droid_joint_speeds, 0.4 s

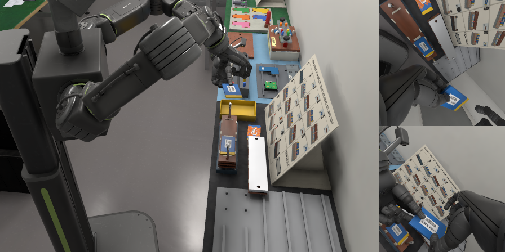R joints 137 23 -118 110 92 -70 86, 495 -53 330, -3 -5 -100, 100 -9 -2, 36, tips 12 6 94, 12 73 95, 5 37 62, -8 34 55, -18 33 50. L joints 106 39 -113 99 160 -39 105, 497 -23 288, -10 -99 12, 1 12 99, 0, tips 13 -33 105, 20 -46 105, 6 -45 106, -8 -36 47, -18 -35 43. Torso joints 696. Base. Camera 205 -932 899, 14 76 -63, 98 -18 -1

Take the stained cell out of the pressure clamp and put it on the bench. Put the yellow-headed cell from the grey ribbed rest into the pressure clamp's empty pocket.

[-0.05, -0.16, -0.11, -0.03, 0.01, 0.00, 0.08, 0.55, 0.000, 0.000, 0.000, 0.000, 0.000, 0.000, 0.000, 0.000, 0.000, 0.000, 0.000, 0.000, 0.000, 0.000, 0.000, 0.00, 0.00, 0.00, 0.00, 0.00, 0.00, 0.00, 1.00, 0.000, 0.000, 0.000, 0.000, 0.000, 0.000, 0.000, 0.000, 0.000, 0.000, 0.000, 0.000, 0.000, 0.000, 0.000, 0.001, 0.000, 0.000, 0.000]
